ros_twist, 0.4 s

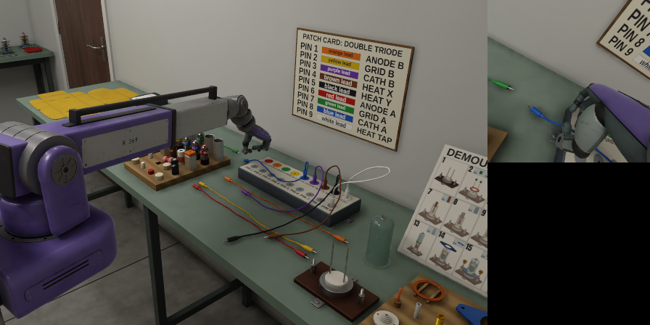R 857 102 62, -1 13 -99, 94 -35 -5, 7, tips 17 29 104, 18 67 105, 6 36 86, -9 31 78, -18 32 70. Base. Camera -275 -760 708, 70 57 -43, 63 -78 1

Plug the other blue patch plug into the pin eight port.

twist: {linear: {x: 0.042, y: 0.108, z: -0.086}, angular: {x: 0.01, y: -0.01, z: -0.30}}
gripper: {position: 0.007}
thumb: {thumb_x: 0.000, thumb_y: 0.000, thumb_z: 0.000}
index: {index_x: 0.000, index_y: 0.000, index_z: 0.000}
middle: {middle_x: 0.000, middle_y: 0.000, middle_z: 0.000}
ring: {ring_x: 0.000, ring_y: 0.000, ring_z: 0.000}
little: {little_x: 0.000, little_y: 0.000, little_z: 0.000}
cmd_vel: {linear: {x: 0.000, y: 0.000}, angular: {z: 0.000}}
